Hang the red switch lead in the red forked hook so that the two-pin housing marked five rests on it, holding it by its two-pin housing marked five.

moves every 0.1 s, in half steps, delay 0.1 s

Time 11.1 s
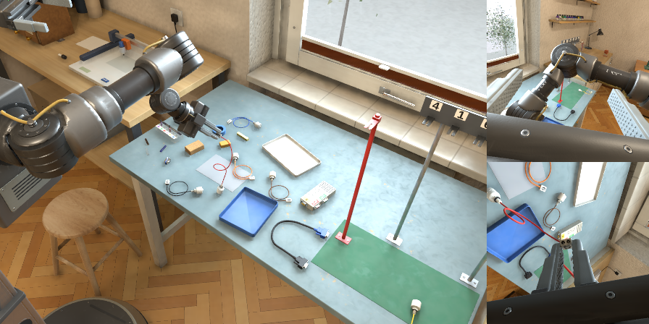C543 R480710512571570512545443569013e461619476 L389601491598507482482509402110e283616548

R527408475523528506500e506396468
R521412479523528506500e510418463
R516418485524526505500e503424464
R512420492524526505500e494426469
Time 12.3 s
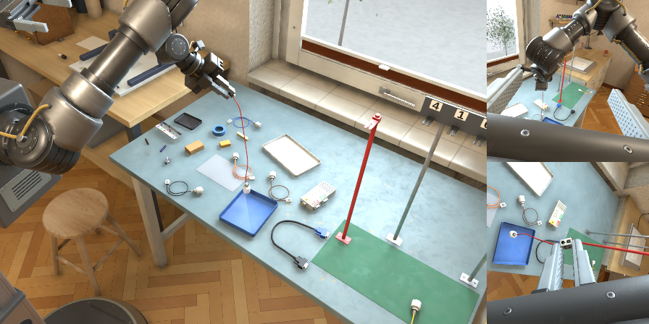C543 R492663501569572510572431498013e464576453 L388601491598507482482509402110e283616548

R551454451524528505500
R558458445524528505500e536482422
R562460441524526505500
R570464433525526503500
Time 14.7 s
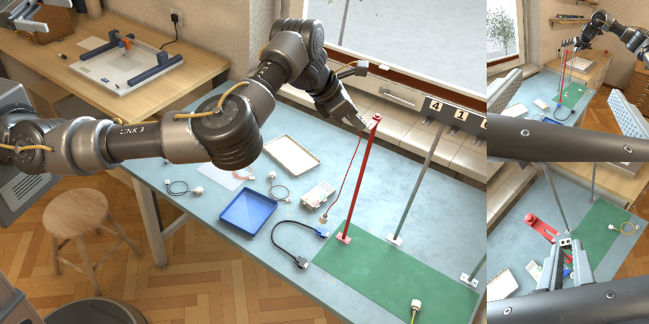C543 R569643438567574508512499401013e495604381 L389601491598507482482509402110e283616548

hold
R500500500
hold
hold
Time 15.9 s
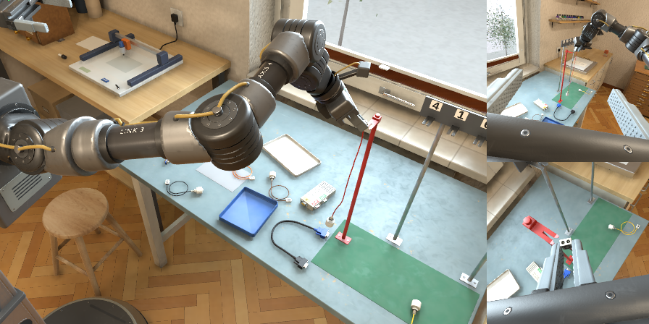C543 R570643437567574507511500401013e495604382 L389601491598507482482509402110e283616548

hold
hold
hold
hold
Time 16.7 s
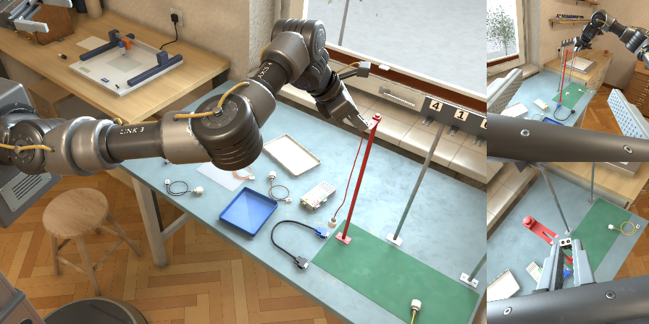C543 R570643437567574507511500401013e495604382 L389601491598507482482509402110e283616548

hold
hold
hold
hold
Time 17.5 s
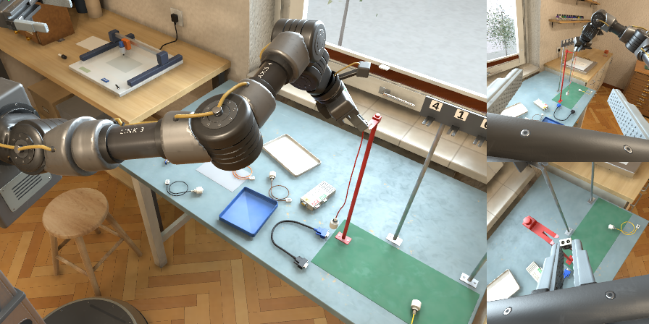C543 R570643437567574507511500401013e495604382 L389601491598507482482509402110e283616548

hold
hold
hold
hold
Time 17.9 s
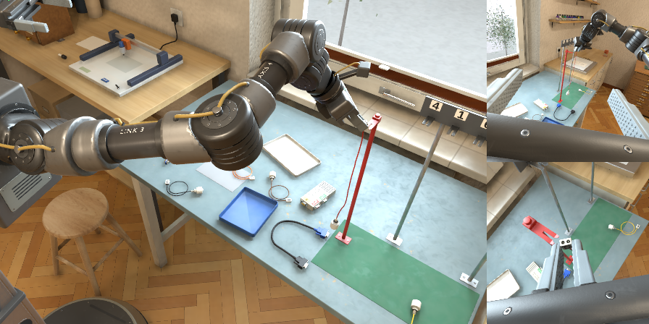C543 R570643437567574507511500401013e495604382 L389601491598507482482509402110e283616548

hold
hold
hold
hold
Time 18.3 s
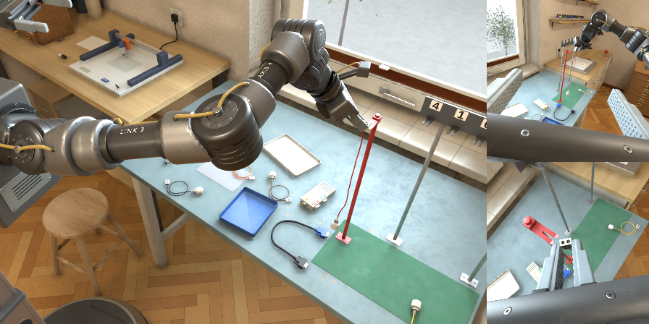C543 R570643437567574507511500401013e495604382 L389601491598507482482509402110e283616548

R499500502
R501502503
R504506506
R507508510
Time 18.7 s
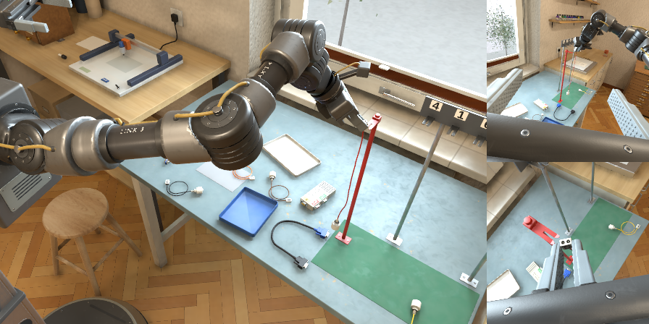C543 R570644438567574507511500401013e495604382 L389601491598507482482509402110e283616548

R508508512
R509506515
R510504518
R511502518
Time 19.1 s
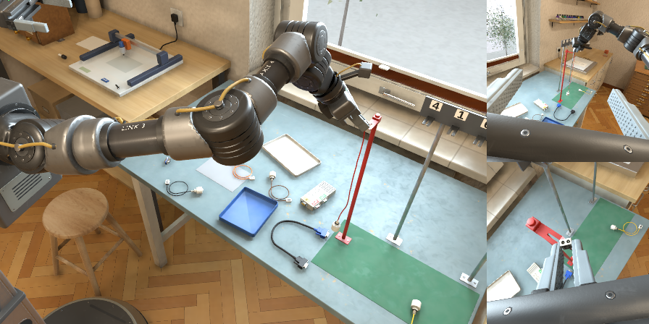C543 R572645440567574507511499401013e495603384 L389601491598507482482509402110e283616548

R512502517
R512502517
R513502515
R511502514
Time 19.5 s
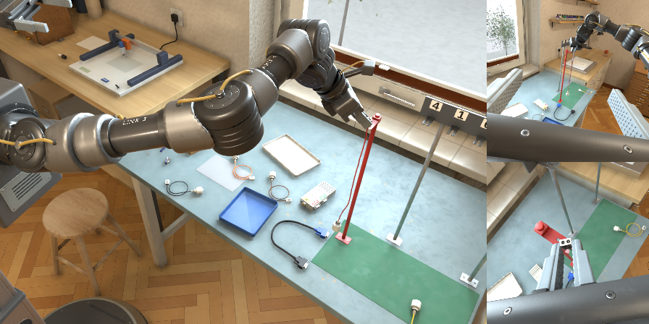C543 R575646444567574507511500401013e495601389 L389601491598507482482509402110e283616548

R508504510e503508512
R505506509e502512505
R503508503e503512503
R500504500e502506501
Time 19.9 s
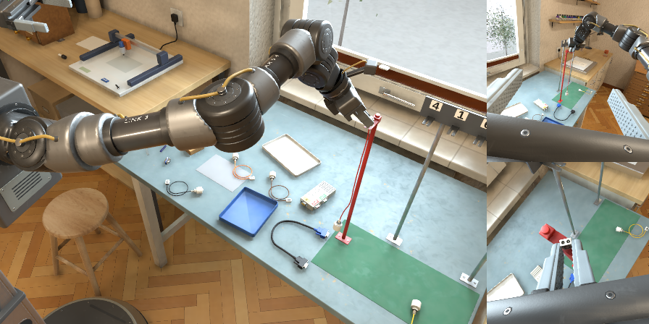C543 R576647446567574507511500401013e496602392 L389601491598507482482509402110e283616548

R498502499e499500497
Re499500497
hold
R500500500
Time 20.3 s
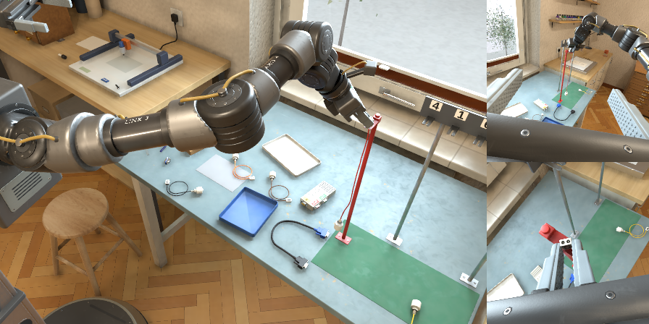C543 R576648446567574507511500401013e496603392 L389601491598507482482509402110e283616548

hold
hold
hold
hold
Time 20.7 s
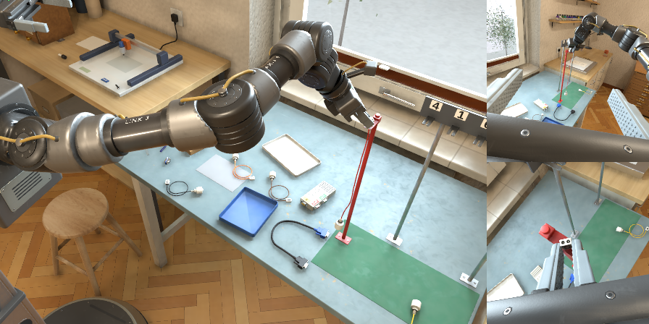C543 R576648446567574507511500401013e496603392 L389601491598507482482509402110e283616548

hold
hold
hold
hold
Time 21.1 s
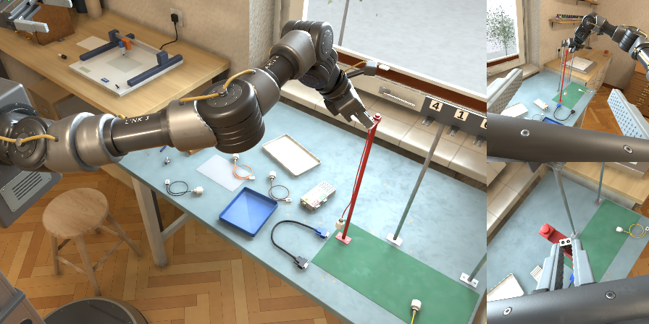C543 R576648446567574507511500401013e496603392 L389601491598507482482509402110e283616548

hold
hold
hold
hold
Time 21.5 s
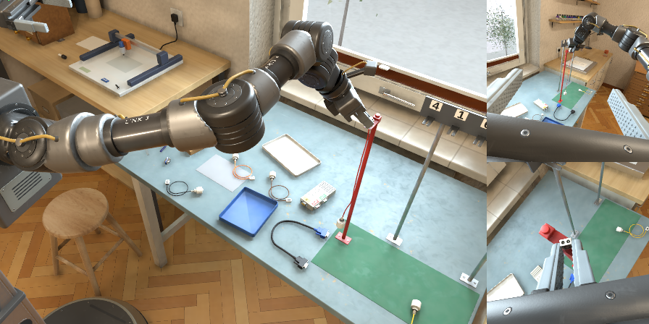C543 R576648446567574507511500401013e496603392 L389601491598507482482509402110e283616548

hold
hold
hold
hold
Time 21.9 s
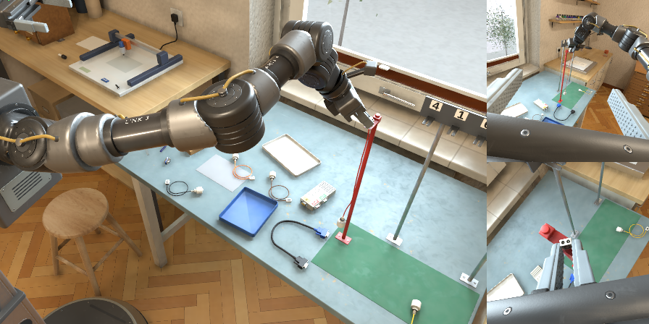C543 R576648446567574507511500401013e496603392 L389601491598507482482509402110e283616548

hold
hold
hold
hold
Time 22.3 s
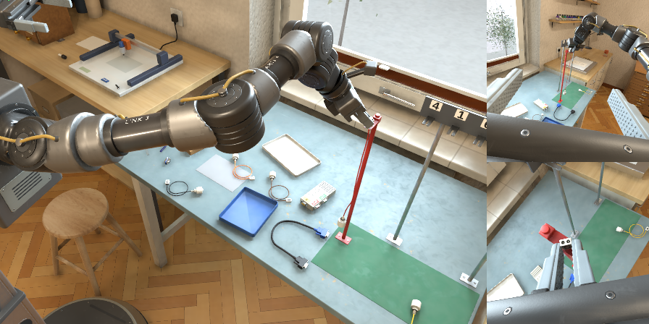C543 R576648446567574507511500401013e496603392 L389601491598507482482509402110e283616548

hold
hold
hold
hold
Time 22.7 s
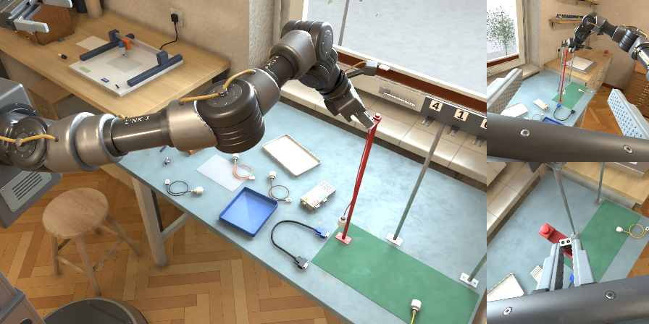C543 R576648446567574507511500401013e496603392 L389601491598507482482509402110e283616548

hold
hold
R500500500502500501513
hold
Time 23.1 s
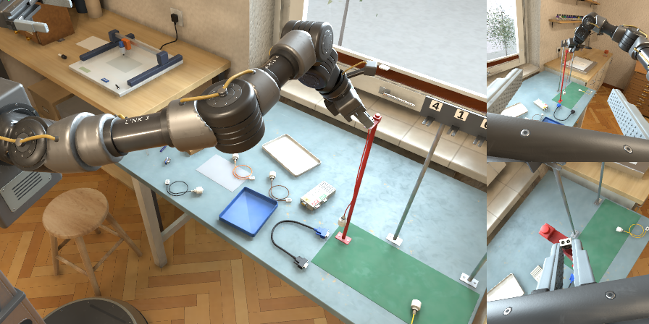C543 R576648446567574507511500401013e496603392 L389601491598507482482509402110e283616548

R498500499500500500500
hold
R498498499
R496494500
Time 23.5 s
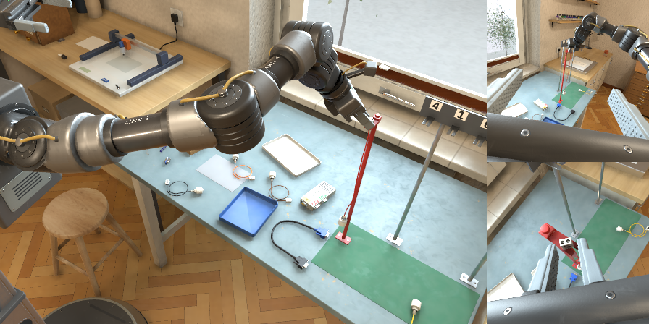C543 R576648446567574508511500401026e496603391 L389601491598507482482509402110e283616548

R492486498
R484476497502498501500
R476466495506496505510
R469458497516492509500
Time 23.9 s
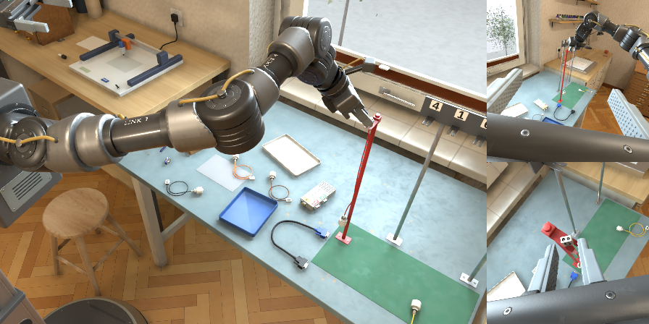C543 R574644446567574509512501401026e496602390 L389601491598507482482509402110e283616548

R466452498522488514540
R465448495525486518540
R466446493527484519540e492492465
R468444492524486515540e487480466
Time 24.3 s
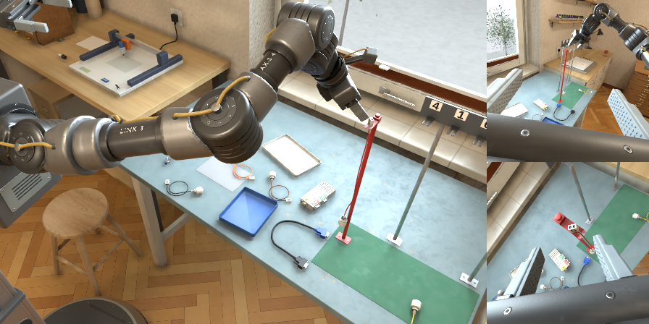C543 R567634445557578526520517403071e495602384 L389601491598507482482509402110e283616548

R471446491518490513532e486470474
R479460493e487472485
R486476496503498503500e492480494
Re495490498
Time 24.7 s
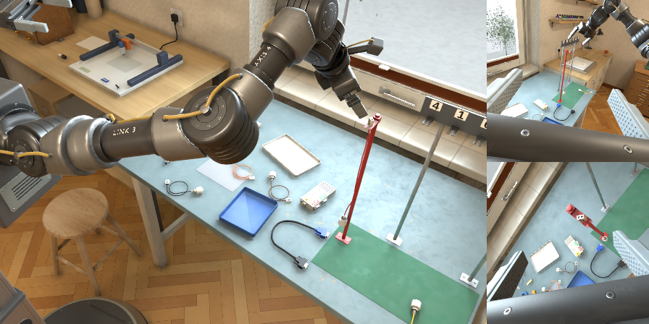C543 R562625443550578538524529407110e492598378 L389601491598507482482509402110e283616548

R500498500
hold
hold
hold
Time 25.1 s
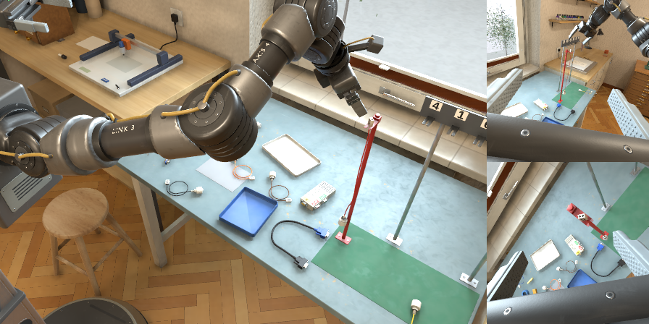C543 R562625443549578538524530407110e491596378 L389601491598507482482509402110e283616548

hold
hold
hold
hold
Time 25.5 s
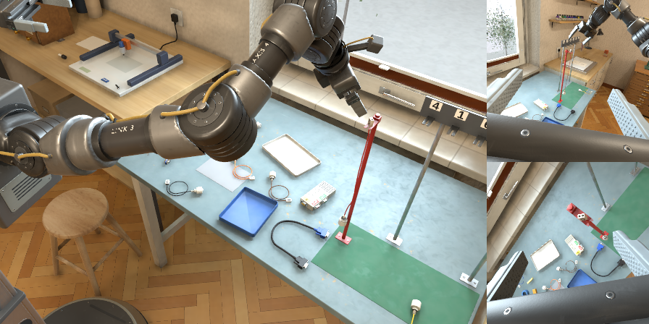C543 R562624443549578538524530407110e491596378 L389601491598507482482509402110e283616548

hold
hold
hold
hold
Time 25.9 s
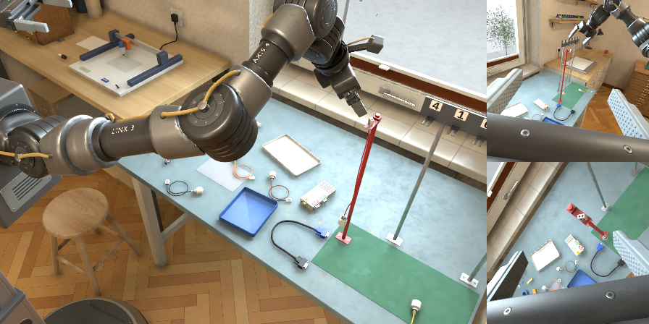C543 R562624443549578538524530407110e491596378 L389601491598507482482509402110e283616548

hold
hold
hold
hold
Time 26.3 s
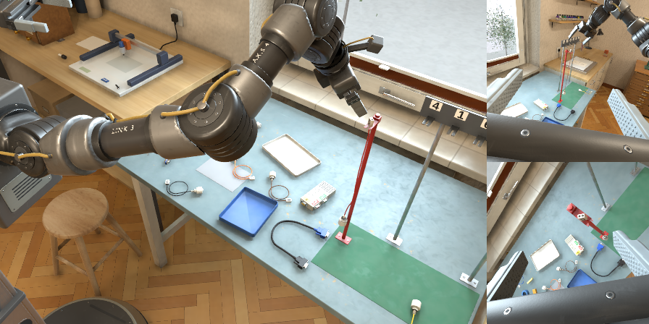C543 R562624443549578538524530407110e492596378 L389601491598507482482509402110e283616548

done
